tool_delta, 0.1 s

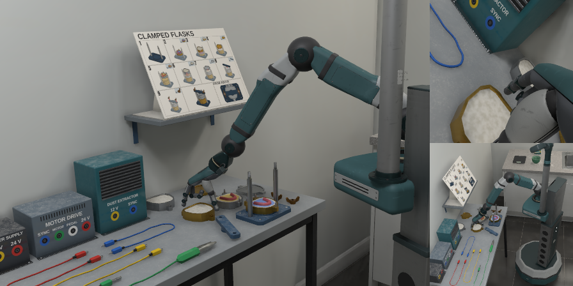R -72 576 1523, -2 100 -3, -92 -1 39, 72, tips 15 -12 123, 16 106 123, 6 44 74. Base. Camera 615, -1 23 97, 100 4 0

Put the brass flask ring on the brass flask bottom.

R500500509500500500501t501500500i500500500m500500500 B500500500
